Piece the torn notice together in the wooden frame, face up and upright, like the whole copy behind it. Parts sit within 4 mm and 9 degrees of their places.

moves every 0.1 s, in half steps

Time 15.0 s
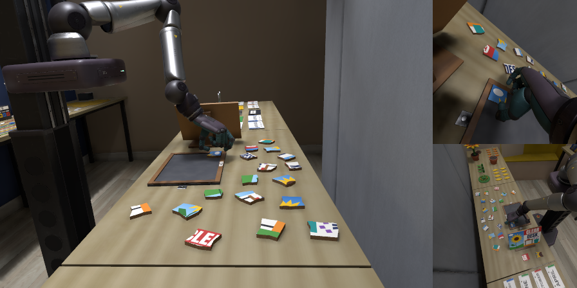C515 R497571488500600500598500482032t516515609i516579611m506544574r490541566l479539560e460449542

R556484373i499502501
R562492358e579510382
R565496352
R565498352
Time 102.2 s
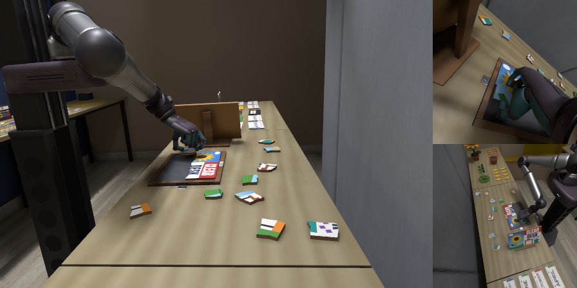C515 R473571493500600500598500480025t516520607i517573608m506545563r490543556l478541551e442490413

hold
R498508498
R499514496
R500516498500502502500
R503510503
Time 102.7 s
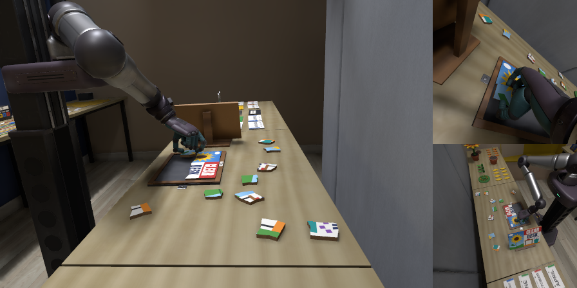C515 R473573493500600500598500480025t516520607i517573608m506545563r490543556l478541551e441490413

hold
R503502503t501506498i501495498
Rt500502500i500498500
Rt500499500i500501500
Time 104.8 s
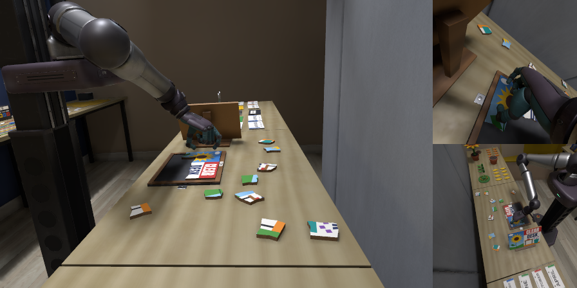C515 R489569494500600503599500485037t515511613i515583615m506543574r490540566l479539559e445485414

R653496513513484499500t500499501e542468523
R655498513513484499500e548468531
R655498513513484499500e553470538
R655498511511484496500e556474545
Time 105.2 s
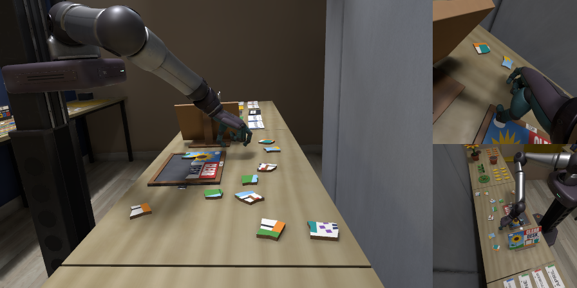C515 R515569497499600509600501494038t515511614i515583615m506543574r490540566l479539559e454479419

R649498512511484498500e555476549
R635502509511486498500e556480555
R611510508509488498500e546490551
R581514505507492497500e536498543
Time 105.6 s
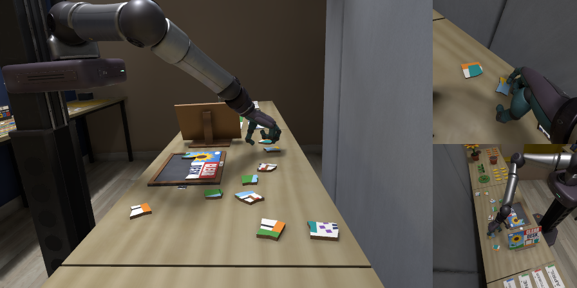C515 R539570499499599515600501503038t515511614i515583615m506543574r490540566l479539559e463475428

R547514502e522506529
R522510501e513504517
Re505506507
hold
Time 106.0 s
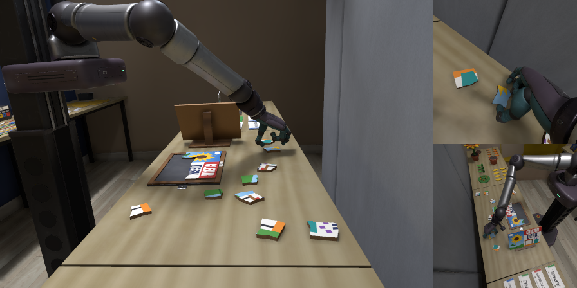C515 R545572500499599517600500505038t515511614i515583615m506543574r490540566l479539559e466475432

hold
hold
hold
R496506499500498500500
R496512499
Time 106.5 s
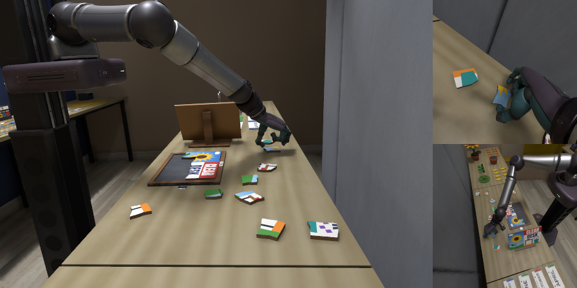C515 R545573500499599517600500506038t515511614i515583615m506543574r490540566l479539559e466476432

R496520499
R496522499t501504495i501495493
R498520500t501505493
R498514500t501505494i501495495
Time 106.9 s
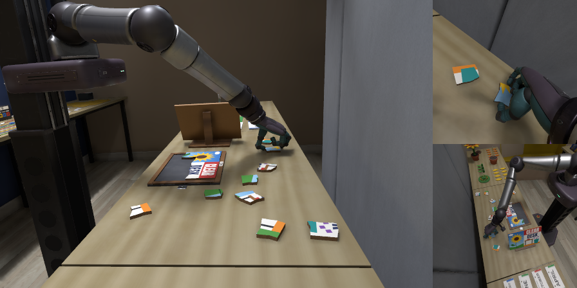C515 R545576500499599517600500506031t516515609i516578608m506543574r490540566l479539559e466478432

Rt500503497i500496499
Rt500504499i500496500
Rt501505499i501495500
Rt500503500i500499500
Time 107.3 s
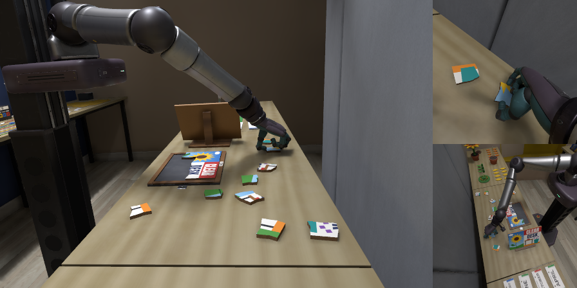C515 R545577500499599517600500506027t516518607i516575608m506543574r490540566l479539559e466478433

Rt500503499i500497499m500500499r500500499
Rt500504499i501495498m500500497r500500497l500500498
R496492499
R492480498m500500497r500500497l500500497e494492490
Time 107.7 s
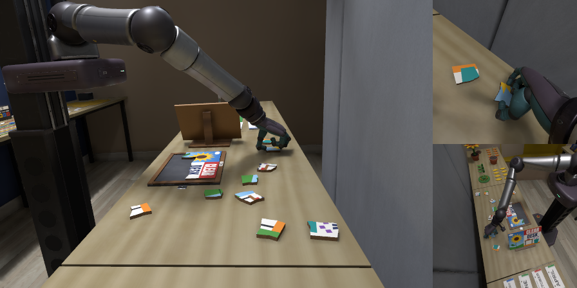C515 R545577499499599517600500506026t516518607i517575608m506543571r490540564l478539557e466478433

R469466493500502500500t500505499i501494499m500500497r500500497e480488471
R432458483500506500500t500506498m500500497l501501498e455488443
R391462472500508500500t500507498i501493498m500500497r500500497l501501498e433496424
R360472465500510500500t500507498i501492497m500500497l501501498e412508413
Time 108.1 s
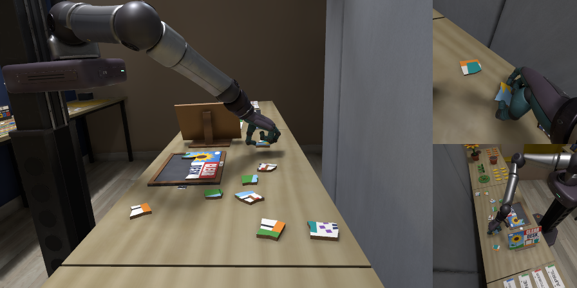C515 R536571497499599516600500503026t517519607i517575608m506544568r490540561l479540555e460477425

R345484462500512500500t500507498i501491497m500500497r500501497l500500498e398520414
R339494461500512500500e389524418
R337498460500512500500m500501497r500501498l500501498e383526427
R334500462500512500500e377528436
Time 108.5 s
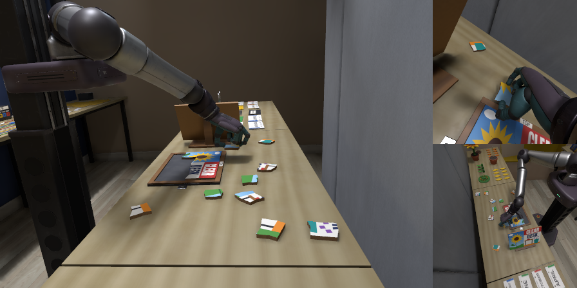C515 R506569489501599517600499495026t517519607i517575608m506544564r490541558l478541552e441481410

R336500462500512502500e371524443
R342500463500512502500m500501499r500501499l500501499e367518451
R358504467500510502500e377514465
R383510474500508500500e393512475
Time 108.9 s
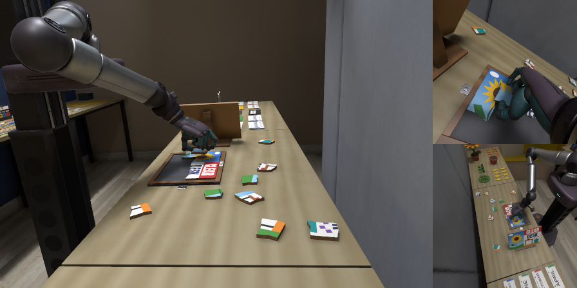C515 R480569483503599516599499488027t517519607i517575608m506545563r490542557l478542551e419485402

R414514481500506502500r499501499e421510485
R447512488e452506494
R475508494500502502500e476504497
R490504498e492500498
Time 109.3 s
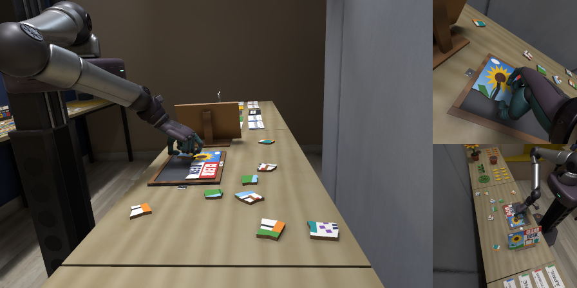C515 R471571481502599516599500486027t517519607i517575608m506545563r490543556l478542551e408486400

hold
hold
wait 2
R498510502500496500500
R497518503500492500500
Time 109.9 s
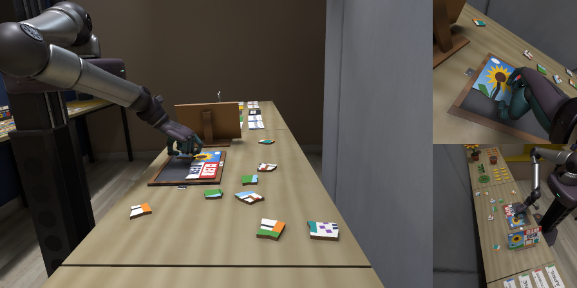C515 R471571481502599516599500487027t517519607i517575608m506545563r489543556l478542551e408486400

R505520507500492500500
R512512513
hold
R507502506t500505499i501493498
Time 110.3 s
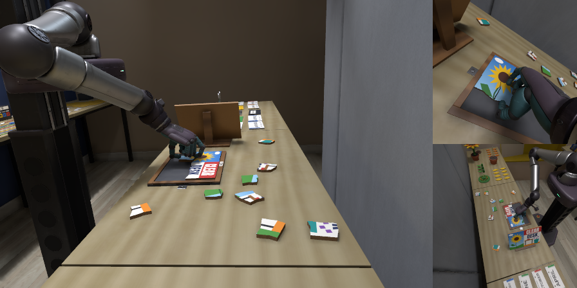C515 R472574482501599517600500490027t517519607i517575608m506545563r489543556l478542551e411487400

Rt500502499i500498499
Rt499499500i500501500
Rt500497501i500504500
Ri500503500
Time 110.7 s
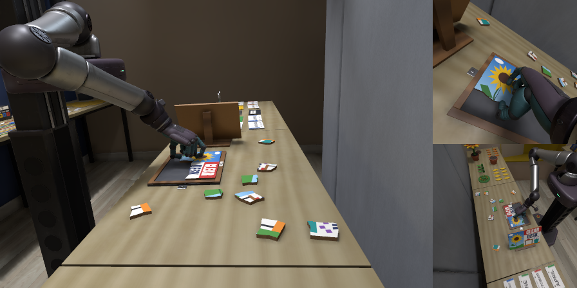C515 R473574482502599517599500490028t516517607i517576608m506545563r489543556l478542551e411487400

Rt500498500m500499504r500500503l501498502
Ri499501500m500498507r500499504l500499503
Rm500498507r500498507l501498505
Rm500500506l500499503
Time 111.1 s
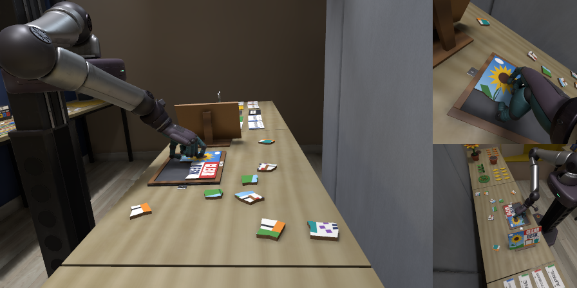C515 R473574482502599517599500490031t516515607i516579608m506543569r490541560l478541554e411487400

Rm500500505r500501503
Rr500500502l500500502
Rr500500502
Rr500499502
Rl501500502
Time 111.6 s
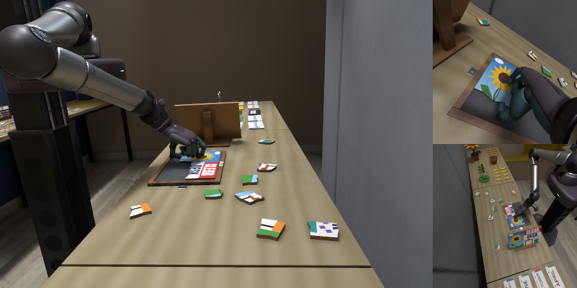C515 R473574482502599517599500490031t516515607i516579608m506543574r490540565l478540558e411487400

hold
R498492500r500500501
R501480496500498500500l500499501
R513470476498494500500t499497503i499502503e500454490
R530470447496488499500
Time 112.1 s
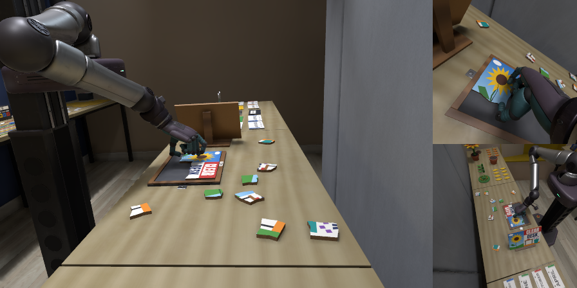C515 R473572482501599516600500491032t516515608i516579609m506543574r490540566l478539560e411484400

R549480415494484501500t499498502
R565488389494478501500
R572494377492476500500e529378500
R575496371492474498500e529390506
